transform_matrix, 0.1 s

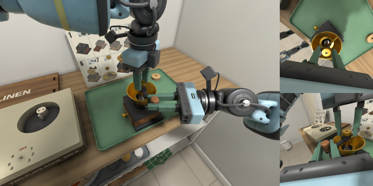R 410 -45 167, 12 98 -13, 99 -12 2, 22. L 483 -19 178, -1 0 -100, 83 -56 -1, 35. Base. Head -2 46. Camera 206 -3 419, 69 -2 -72, -4 -100 0
right matrix: -0.007 0.993 0.119 0.410 0.127 -0.117 0.985 -0.045 0.992 0.022 -0.126 0.167; gripper: 0.022
left matrix: 0.555 0.832 -0.007 0.483 0.832 -0.555 0.001 -0.019 -0.003 -0.006 -1.000 0.178; gripper: 0.035
base: 0.000 0.000 0.000
head: -0.035 0.805

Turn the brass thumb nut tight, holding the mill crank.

right matrix: -0.006 0.993 0.119 0.410 0.128 -0.117 0.985 -0.045 0.992 0.021 -0.127 0.166; gripper: 0.000
left matrix: 0.557 0.831 -0.008 0.483 0.831 -0.557 0.002 -0.019 -0.003 -0.007 -1.000 0.178; gripper: 0.014
base: 0.000 0.000 -0.001
head: -0.035 0.802
